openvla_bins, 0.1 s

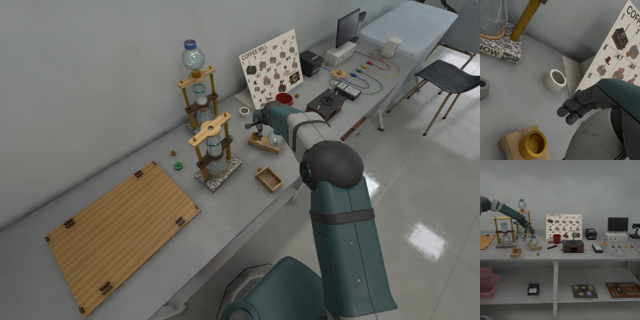R 80 -138 886, 0 54 84, -14 -83 54, 83, tips 15 -2 124, 21 96 125, 4 96 125. Base. Head 50 57. Camera 788, 0 -54 -84

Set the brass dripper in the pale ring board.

127 128 136 128 128 128 172 128 128 128 128 129 128 128 129 128 128 128 128 128 128
